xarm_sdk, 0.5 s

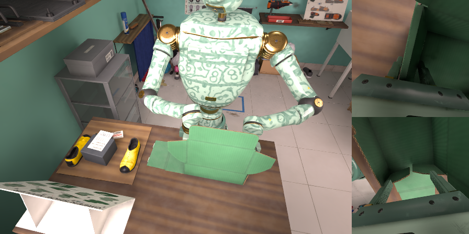R 458 -65 97, 0 0 -100, 100 0 0, 96. L 457 175 34, 22 -4 -97, 0 -100 4, 40. Base. Camera 1018 1 838, -70 -16 -70, -21 98 -1
right.set_servo_cartesian([457.7, -64.7, 96.7, -179.8, -0.1, 90.0])
right.set_gripper_position(740)
left.set_servo_cartesian([456.9, 175.3, 34.1, 177.6, -12.8, 0.6])
left.set_gripper_position(312)
base.move(0.0, 0.0, 0.0)

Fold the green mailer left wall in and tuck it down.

right.set_servo_cartesian([457.8, -64.9, 89.5, -179.8, -0.1, 90.0])
left.set_servo_cartesian([456.5, 189.8, 28.3, 180.9, -15.4, 0.0])
left.set_gripper_position(113)
base.move(0.0, 0.2, 0.0)
